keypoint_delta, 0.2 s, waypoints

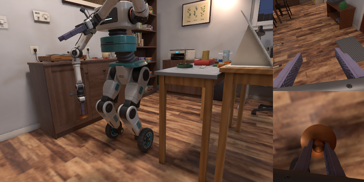R -533 551 1425, 0 100 0, -49 0 87, 29. L -403 -89 920, -68 47 -56, -63 0 77, 86. Base. Camera 872, -1 24 97, 100 3 0

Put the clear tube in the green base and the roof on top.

R500500500496500507504500491 L501500501499500501498500500 B388500501
